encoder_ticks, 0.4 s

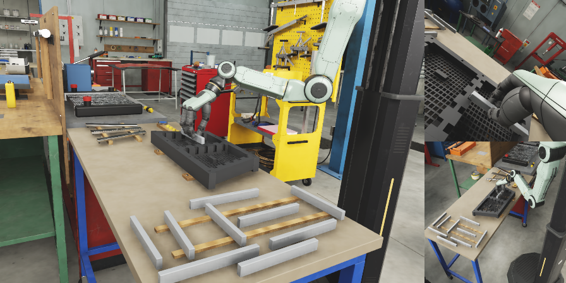R joints 16 4 99 28 -72 -41, 586 -32 85, 5 6 -100, 91 41 6, 7, tips 20 44 148, 30 70 150, 8 69 150, -13 51 68. Torso joints 815. Base. Camera 667 1161 398, -12 -95 -28, -99 11 5
2231,2094,3170,2361,1225,1583,7,20,44,148,30,70,150,8,69,150,-13,51,68,815,0,0,2048

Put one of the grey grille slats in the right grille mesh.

2218,2084,3164,2339,1259,1575,0,21,61,142,29,61,147,7,60,146,-13,50,68,815,0,0,2048
